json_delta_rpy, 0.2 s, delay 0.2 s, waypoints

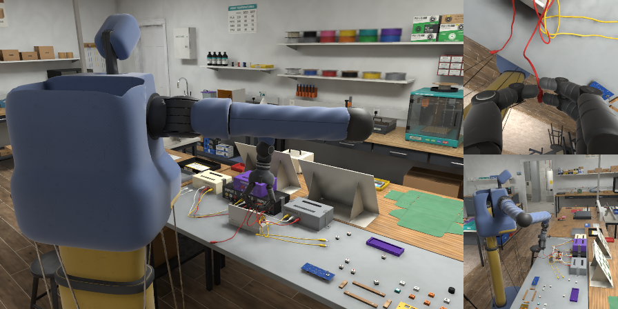R 347 -459 197, -21 8 -97, -3 -100 -8, 2, tips 0 -15 158, 15 6 161, -15 14 161. Base. Camera -1071 -642 890, 93 19 -30, 20 -98 -1

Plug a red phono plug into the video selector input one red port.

{"arm": {"position": {"x": 1.6, "y": 0.4, "z": 4.7}, "rotation": {"roll": -0.3, "pitch": 0.3, "yaw": -1.1}, "grip": 0.00, "thumb": {"thumb_x": 0.0, "thumb_y": 1.9, "thumb_z": -1.1}, "index": {"index_x": 0.0, "index_y": -2.3, "index_z": -1.7}, "middle": {"middle_x": 0.0, "middle_y": -3.4, "middle_z": -2.2}}}
